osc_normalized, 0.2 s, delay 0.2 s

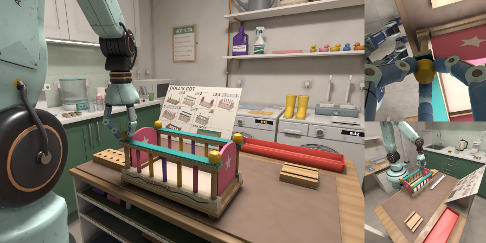R 314 141 170, 1 1 -100, 72 -70 0, 21, tips 0 -19 146, 16 10 147, -15 9 147. Base. Camera -90 -329 354, 81 54 -24, 55 -84 -1

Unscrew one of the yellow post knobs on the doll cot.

[0.002, -0.002, 0.001, -0.008, -0.009, 0.660, 0.91, 0.000, 0.000, 0.000, 0.000, 0.000, 0.000, 0.000, 0.000, 0.000, 0.000, 0.000, 0.000]
